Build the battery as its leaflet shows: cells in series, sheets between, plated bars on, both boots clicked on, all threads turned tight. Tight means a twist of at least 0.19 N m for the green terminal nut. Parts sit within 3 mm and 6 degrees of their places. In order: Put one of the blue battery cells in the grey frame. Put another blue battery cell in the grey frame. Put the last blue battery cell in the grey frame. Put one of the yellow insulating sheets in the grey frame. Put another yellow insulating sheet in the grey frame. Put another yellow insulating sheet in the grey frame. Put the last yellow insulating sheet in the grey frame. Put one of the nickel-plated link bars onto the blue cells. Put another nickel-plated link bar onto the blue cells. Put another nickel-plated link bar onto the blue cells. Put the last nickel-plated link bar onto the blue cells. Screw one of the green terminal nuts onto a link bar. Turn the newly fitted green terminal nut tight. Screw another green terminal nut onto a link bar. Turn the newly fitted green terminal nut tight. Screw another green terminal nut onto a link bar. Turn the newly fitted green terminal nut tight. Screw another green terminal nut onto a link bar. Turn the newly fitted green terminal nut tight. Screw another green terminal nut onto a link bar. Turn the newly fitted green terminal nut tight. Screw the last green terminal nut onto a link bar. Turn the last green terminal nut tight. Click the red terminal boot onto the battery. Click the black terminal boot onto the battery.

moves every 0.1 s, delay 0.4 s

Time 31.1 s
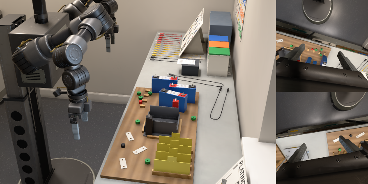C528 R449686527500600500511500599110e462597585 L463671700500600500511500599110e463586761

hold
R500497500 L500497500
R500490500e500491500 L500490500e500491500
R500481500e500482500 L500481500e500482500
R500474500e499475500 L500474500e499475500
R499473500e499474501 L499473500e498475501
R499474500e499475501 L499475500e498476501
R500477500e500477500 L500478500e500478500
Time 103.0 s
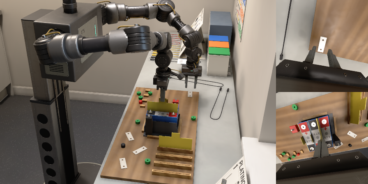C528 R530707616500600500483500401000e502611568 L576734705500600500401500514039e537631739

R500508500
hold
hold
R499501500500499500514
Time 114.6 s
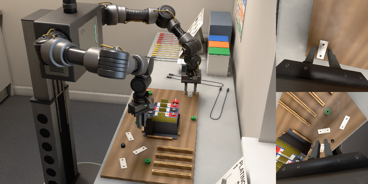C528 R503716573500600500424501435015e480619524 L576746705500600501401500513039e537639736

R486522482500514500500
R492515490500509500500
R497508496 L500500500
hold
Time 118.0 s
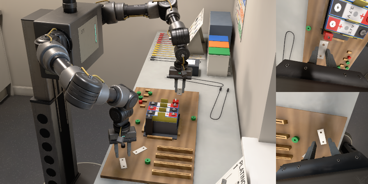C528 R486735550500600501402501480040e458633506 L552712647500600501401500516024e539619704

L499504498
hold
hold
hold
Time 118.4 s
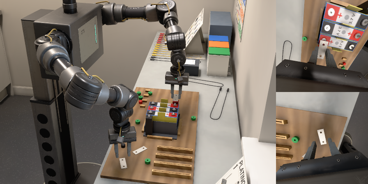C528 R486735550500600501402501480040e458633506 L548713636500600500401500517024e537620691

hold
L500500500500500499500
L499501499501500499500
L499502499
L499504499
L500505500
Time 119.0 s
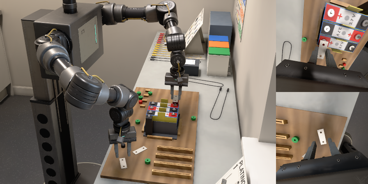C528 R486735550500600501402501480040e458633506 L548714636500600500401500517024e537621691

L500506500
L500505500
L499505500
L500505500
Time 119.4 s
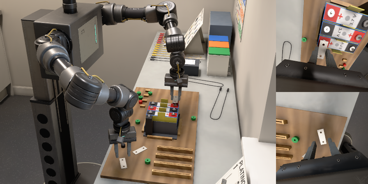C528 R486735550500600501402501480040e458633506 L547715635501600501401500517024e537621690

L500506500
L500506501
L500505501
L500504501
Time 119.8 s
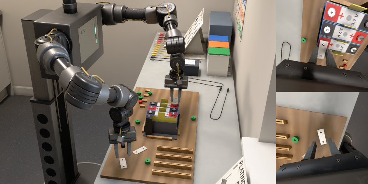C528 R486735550500600501402501480040e458633506 L547717635501600501401500517024e537623689

hold
hold
hold
L500500500
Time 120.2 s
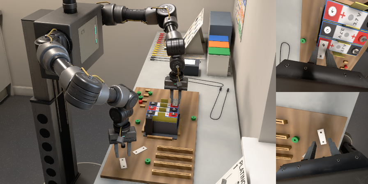C528 R486735550500600501402501480040e458633506 L547719635500600501401500517024e537625689

hold
hold
hold
L500500500500500500510
L500500500500500500509
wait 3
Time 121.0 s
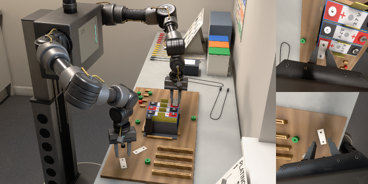C528 R486735550500600501402501480040e458633506 L547719635500600501401500517024e537625689

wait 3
R500506500 L500496502
R500513500499501500500 L499491504
R499522500 L498481513
R499526500 L495474524e504475527
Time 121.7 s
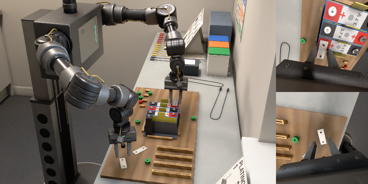C528 R486735550500600501402501480040e458633506 L547719635500600501401500517033e537625689

R499522500 L493469541e504465542
R500513501 L490469554e503466556
R500505501 L488473566e501474567
L487480573500500501500e498484574
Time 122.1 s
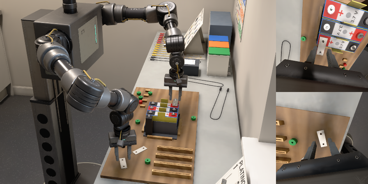C528 R486741550500600500402500481040e459636507 L547715638501600501401500517033e537622691

L487489576e493489575
R500500500 L487496575500500501500
L488504566
L489509555
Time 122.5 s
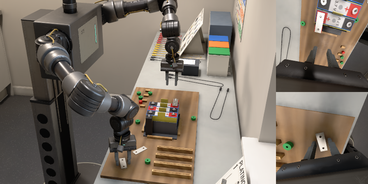C528 R486746550500600500402500481040e460640508 L543703659501600500401501517033e538610711

L492512539
L495511524
L498507511
hold
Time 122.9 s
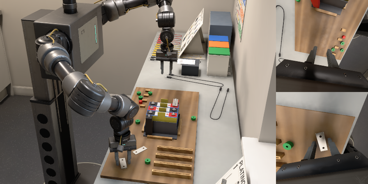C528 R486745550500600500402500481040e460640507 L538702686501600500401501517033e534608739

L500501500
hold
hold
hold
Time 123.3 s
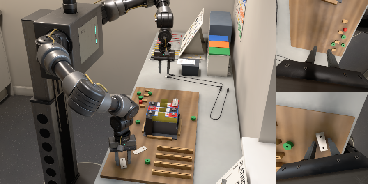C528 R486746550500600500402500481040e460640507 L536706695500600500401500517033e531612749

R500500500500500500461
hold
hold
hold
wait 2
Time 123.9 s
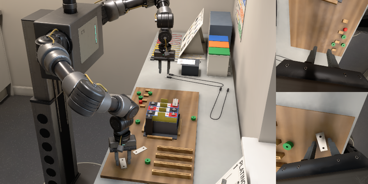C528 R486746550500600500402500481040e460640507 L536706695500600500401500517033e531612749

R500496500
R500491501
R503483506500502500500
R506475511500503500500
R511465521500504500500
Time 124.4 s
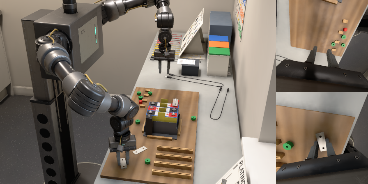C528 R486746550500600500402500481024e460640507 L536706695500600500401500517033e531612749

R516459530500506501500e528473517
R521458541500508501500e539470528 Le500499500
R526459549500509501500e545469537
R529463556500509500500
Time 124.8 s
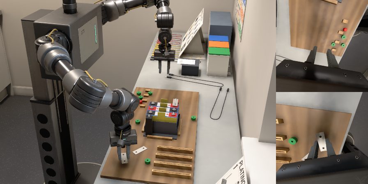C528 R487738553501600500401501484024e461637508 L536706694500600500401500517033e531612749

R532467559500509500500
R532473562500509500500
R532479562500509500500
R529487556500509500500
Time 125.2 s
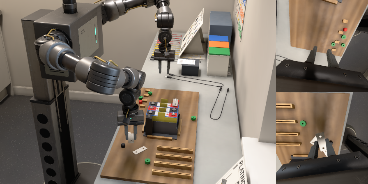C528 R495722569500600500400500494024e474626517 L536706694500600500401500517033e532612749

R526494549500509500500e526496547
R520501539500508500500e519499537
R515505528500506499500
R508506516
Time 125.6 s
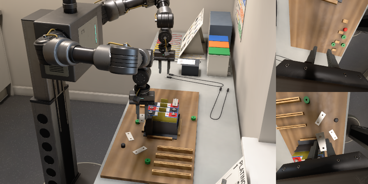C528 R507713593500600499400500506024e490619537 L536706695500600500401500517033e532612749

R504505507
R501503501501501500500
R500502500
hold
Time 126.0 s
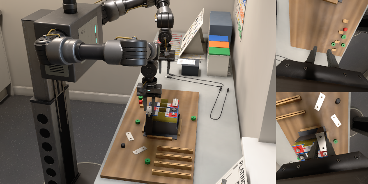C528 R514713607500600499401500516024e498619554 L536706695500600500401500517033e531612749

hold
hold
R499500500
R498501499
